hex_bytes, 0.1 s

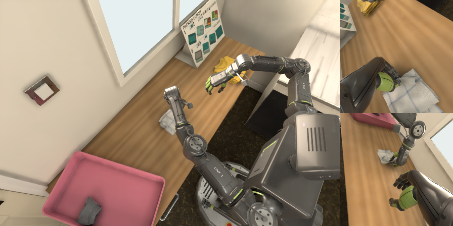R 248 849 618, 0 100 1, -99 0 -15, 37, tips 15 21 125, 21 72 126, 4 72 126, -12 74 121, -28 75 109. L 42 956 540, -19 94 -30, -57 -35 -74, 0, tips 14 -38 125, 18 -52 126, 4 -49 126, -13 -47 122, -27 -49 109. Base. Camera 980, -1 87 49, 100 1 0

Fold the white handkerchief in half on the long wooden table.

8008008008008008009D4800800800800800800800800800800800800800800800800800800800800800FFF7ED8F984680E72682D7FF76C8197F376480D7F8784806800800800
